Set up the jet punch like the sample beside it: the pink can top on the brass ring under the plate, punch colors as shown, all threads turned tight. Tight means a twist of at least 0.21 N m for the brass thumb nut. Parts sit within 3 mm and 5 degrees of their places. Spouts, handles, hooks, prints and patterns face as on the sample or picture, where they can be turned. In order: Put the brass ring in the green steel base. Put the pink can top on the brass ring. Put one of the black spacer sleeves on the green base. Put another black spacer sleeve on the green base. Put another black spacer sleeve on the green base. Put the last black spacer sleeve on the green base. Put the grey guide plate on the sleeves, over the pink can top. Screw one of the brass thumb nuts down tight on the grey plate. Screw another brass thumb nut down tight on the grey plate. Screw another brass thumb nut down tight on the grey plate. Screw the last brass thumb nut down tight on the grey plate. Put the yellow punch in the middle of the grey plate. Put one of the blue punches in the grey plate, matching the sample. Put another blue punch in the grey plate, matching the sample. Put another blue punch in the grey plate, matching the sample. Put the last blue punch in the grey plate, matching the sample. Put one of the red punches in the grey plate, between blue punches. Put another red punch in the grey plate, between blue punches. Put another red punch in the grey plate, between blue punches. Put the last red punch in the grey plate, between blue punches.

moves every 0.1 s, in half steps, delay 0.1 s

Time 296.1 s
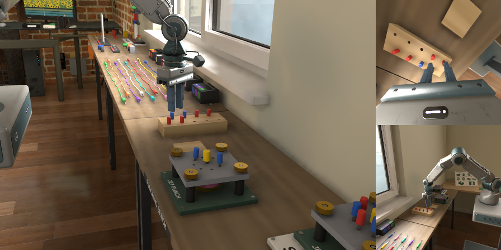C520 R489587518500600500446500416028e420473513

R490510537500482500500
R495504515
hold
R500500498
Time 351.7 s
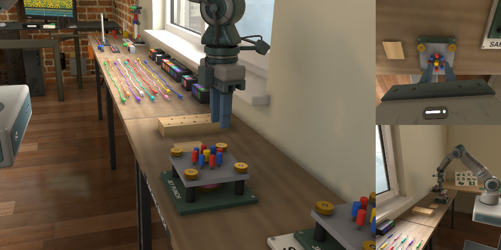C520 R516569434502600499542499409029e446462463

R498534488495458493500
R498536488495464495500
R500534488497472495500
R501530492498482498500
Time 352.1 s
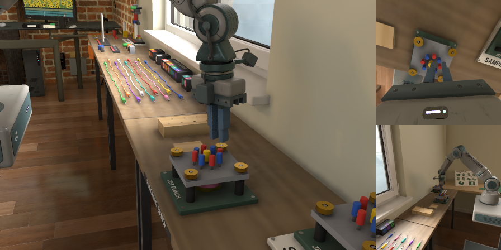C520 R516577431507600497568493427016e448464458

R501524496498492500500
R500514500
hold
hold
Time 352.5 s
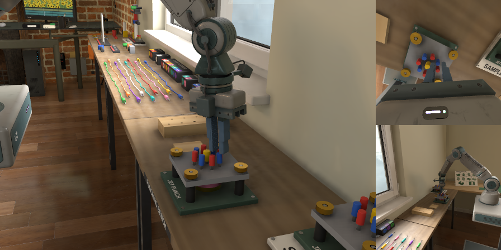C520 R516582430508600496572492432016e449465457

hold
R502504500
R500508500
R500514500
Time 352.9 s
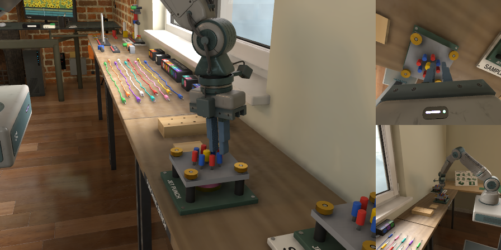C520 R516582430508600496572492431016e450465457

R500518498
R502516498
R502512500
R500506500
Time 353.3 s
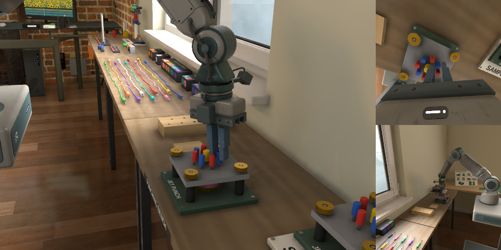C520 R516586430508600496572492431016e451467457

hold
hold
hold
R500500500500500500484
hold
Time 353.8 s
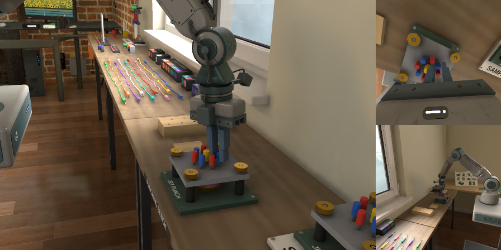C520 R516586430508600496572492431016e451468457

hold
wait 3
R500498500
R500496500
R500494500500494500500
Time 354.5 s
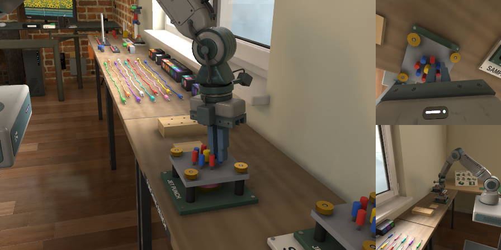C520 R516586430508600496572492431011e451468457

R500494500500484500500
R500496500498476502500
R500500500497472504500
R502502500497474504500
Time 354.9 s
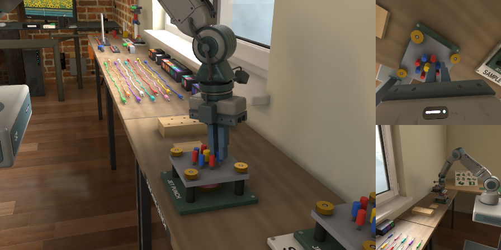C520 R516585430507600496582492444011e451467455

R500502498500480502500
R500502498500488500500
Re501502504
hold
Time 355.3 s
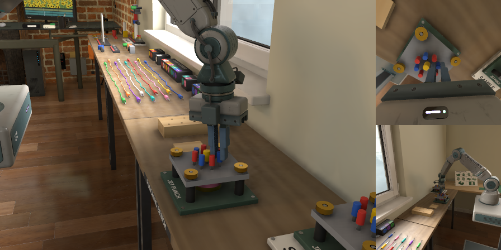C520 R516585430506600497588493452011e451467454

hold
R500500500500500500510
R500500500500500500505
hold
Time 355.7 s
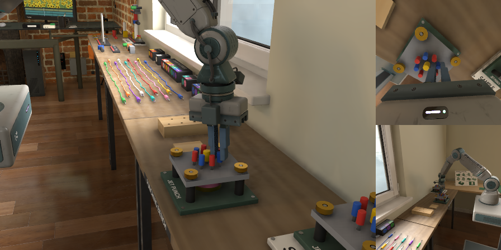C520 R516585430506600497588493452020e451467454

hold
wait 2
R500498500
R500494500
R500490500
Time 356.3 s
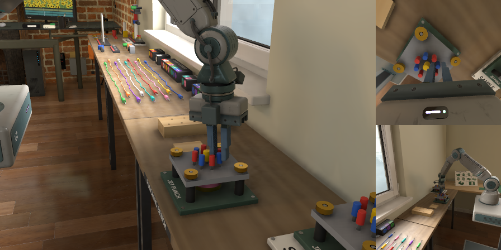C520 R516585430506600497587493452016e451467454

R498486500
R498482500
R498482500
R498484502
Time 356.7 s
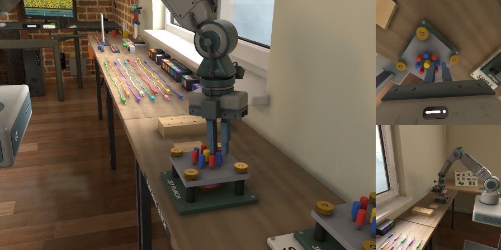C520 R516581430506600497587493452016e450465455

hold
hold
hold
R502502500500508500500
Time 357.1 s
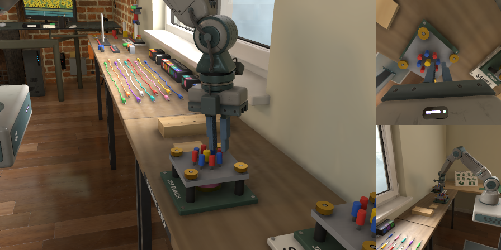C520 R516580430506600497588493452016e449464455

R500504500500518498500
R500504502501526496500
R500506502501530496500
R500508500500526498500
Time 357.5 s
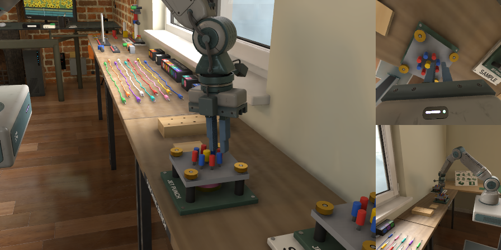C520 R516581430508600496578491438016e449465457

R500512500500518498500
R502516500
R502518500
R502516498
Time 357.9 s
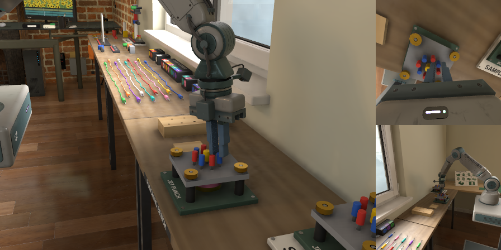C520 R516584430508600495572491432016e450466458

R500510498
R500504500
hold
hold
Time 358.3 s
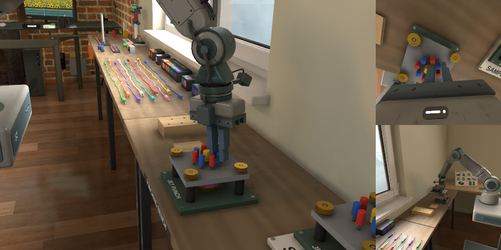C520 R516586430508600496573491432016e451468457

R500500500500502500500
hold
hold
R500500500500500500484
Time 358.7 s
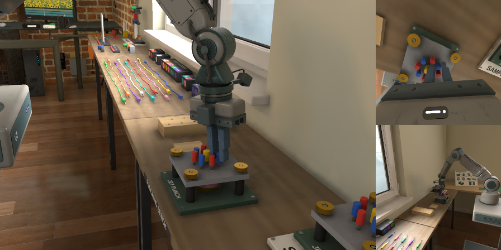C520 R516586430508600495572491431016e451468457

hold
hold
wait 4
R500498500500498500500
R498494500500496500500
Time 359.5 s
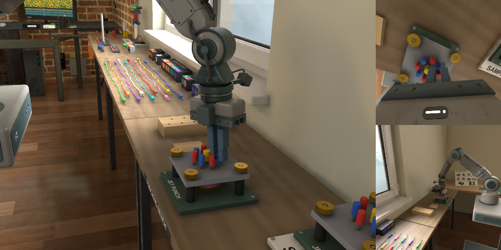C520 R516586430508600495572491431011e451468457

R500494500500490500500
R500494500500482502500
R500494498499474504500
R500496498498470502500
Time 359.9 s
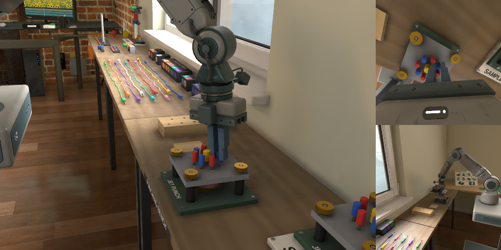C520 R516585430507600496579492439011e451467456

R500500498498476500500
R500502498498484502500
R500502498500492502500
hold
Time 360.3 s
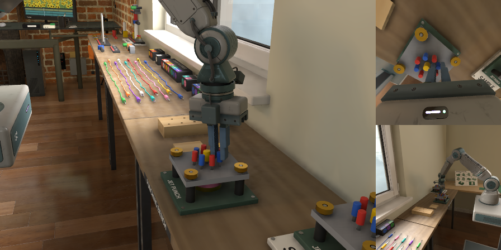C520 R517585430506600497588493452011e451467454

hold
R500500500498500500510
R500500500498500500505
hold
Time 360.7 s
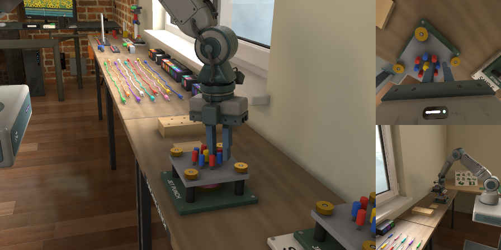C520 R517585430506600496588493453020e451467454

hold
hold
R500496500
R498490500
R498484500
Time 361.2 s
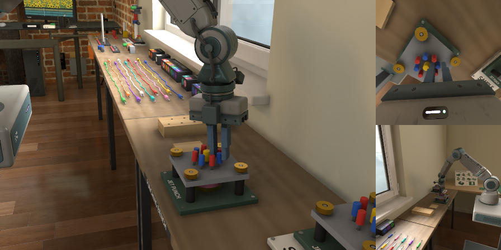C520 R516584430507600496588492452016e451466454

R498482500
R498482502
R500484502e493494507
R500490500e497498508
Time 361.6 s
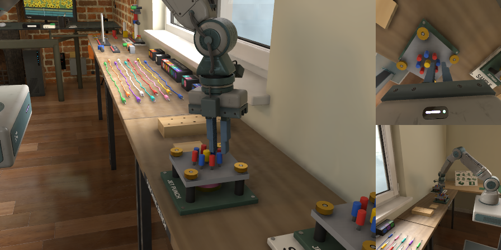C520 R516581430507600496588492452016e449464455

hold
hold
hold
R498500502500492500503
R495502503500482500500
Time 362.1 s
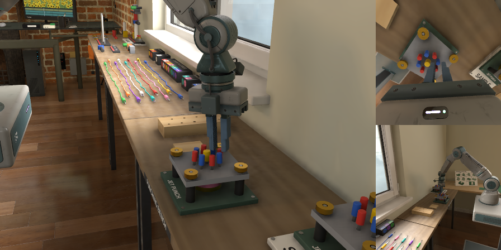C520 R516580430506600496588493453017e449464455

R493502505498474502500
R491502505498470502500
R491502507498468502500
R491500505498466502500
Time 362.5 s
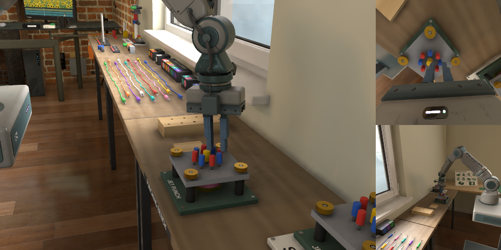C520 R515581431506600496595493468019e448463454

R491500507496464501500
R491502507496466501500
R491502507498466502500
R491502505498466502500
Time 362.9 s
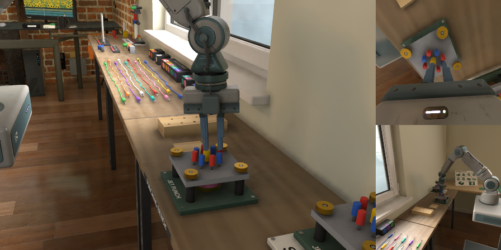C520 R513581433506600496600494497019e447462451

R489502504498466502500
R491502507498468502500
R493500505498472502500
R495500503498478502500
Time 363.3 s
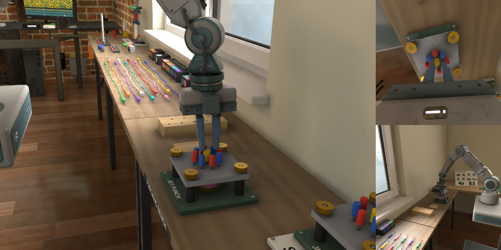C520 R511582434506600496598495519019e446461450

R496500501
hold
R500500500500500500500
hold
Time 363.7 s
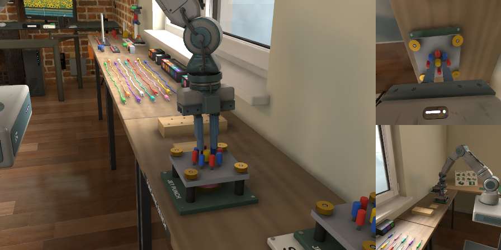C520 R510582434506600495596496528019e446460449

hold
R500504500
R498508500
R500510500
R500512500
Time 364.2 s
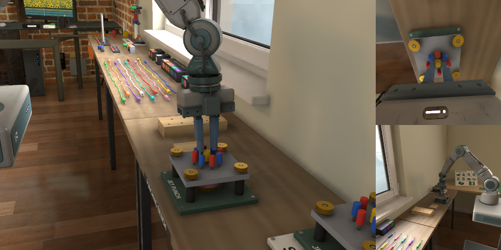C520 R510583434506600495596496528019e446461449

R500514500
R500514500
R500512500
R500508500
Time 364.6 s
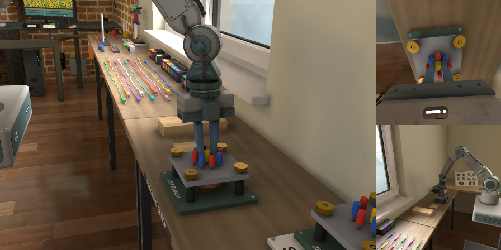C520 R510586434506600495596496528019e448462449

R500504500e503504507
hold
hold
hold
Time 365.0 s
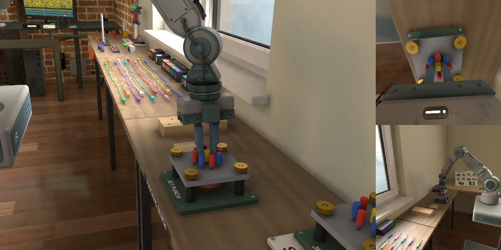C520 R510586434506600495596496528019e448463450

R500500498500500500481
hold
R500500500
hold
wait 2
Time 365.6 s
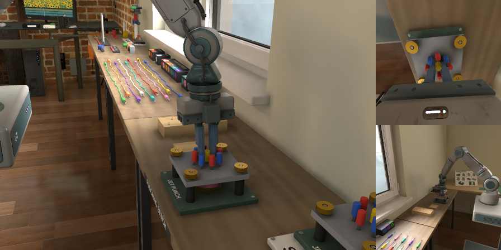C520 R510586434506600495596496528015e448463450

hold
R500498500502500500500
R500496500504500503500
R500496498507500507500
R500498498509500509500
R502502498509500508500
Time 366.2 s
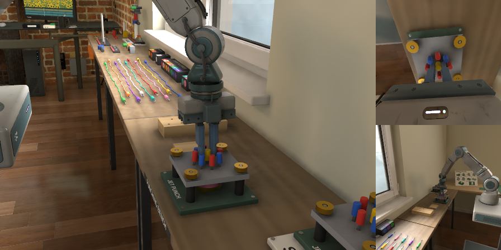C520 R510586434503600498596497528015e448463448

R502502498507500505500
hold
hold
hold
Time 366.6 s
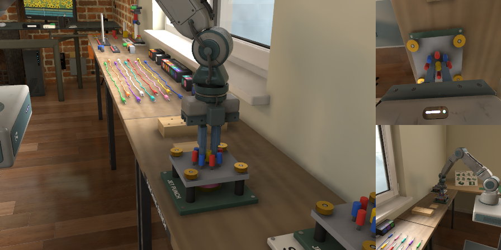C520 R511586434499600503596500528015e450465445

R500500500500500500510
R500500500500500500504
hold
hold
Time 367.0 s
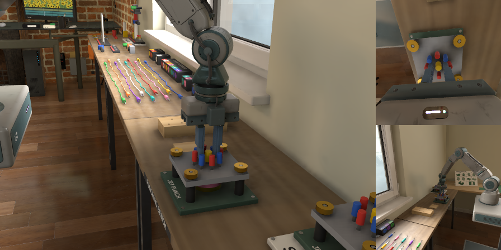C520 R510586434499600503596500528021e450465445

hold
hold
R500496500
R500490500
R498482498
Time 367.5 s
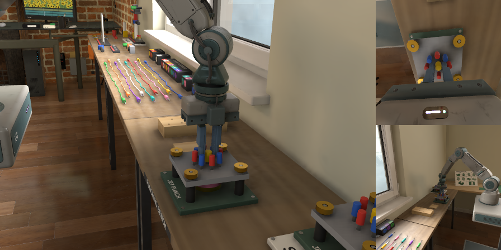C520 R511585434499600503596500528019e449464445

R498476498500502500500
R498478500502510502500
R495486503502520502500
R495496505499530504496
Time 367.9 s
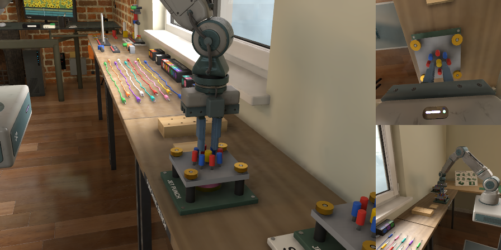C520 R510581434499600504598501521019e448462445

R493500505499536504500
R493502507499538504500
R491502505499538504500
R491502505499538506500
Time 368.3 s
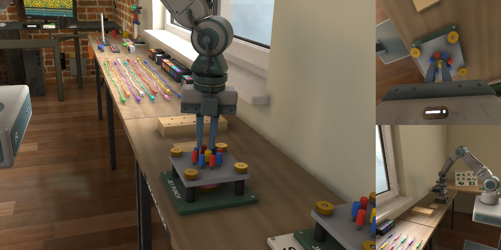C520 R508581435497600504600504494015e448462448

R491502505499538506500
R493500505499538504500
R493500507499538504500e502504523
R491500505497536506500
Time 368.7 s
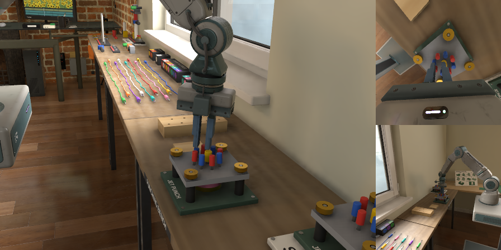C520 R507581436494600504595507469015e448463451

R493502507497536506500
R493502505499536504500
R493502503499532504500
R496500501497522504500
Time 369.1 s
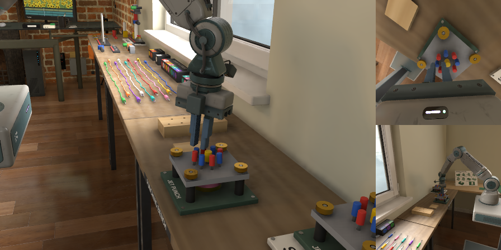C520 R505582437492600505581510443015e448464455

R498500502
hold
hold
hold
R500504502
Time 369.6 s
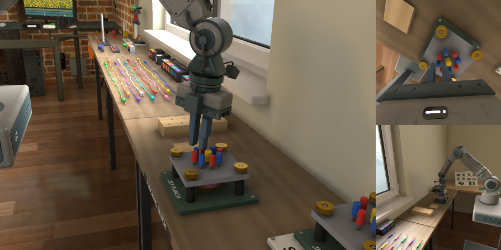C520 R505582437491600504579510439015e448464456

R498510502
R498516500
R498518500
R500514502
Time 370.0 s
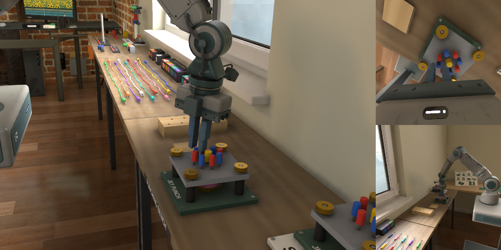C520 R505584437491600504579510439015e450465456

R500510502
R500506500
hold
hold
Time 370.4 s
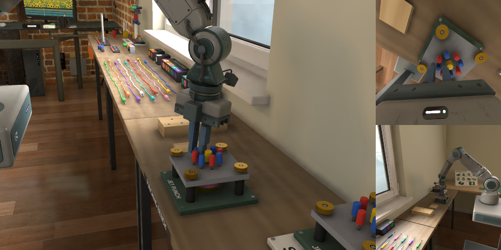C520 R505586437491600504579510439015e450466456

hold
R500500500500500500485
hold
hold
hold
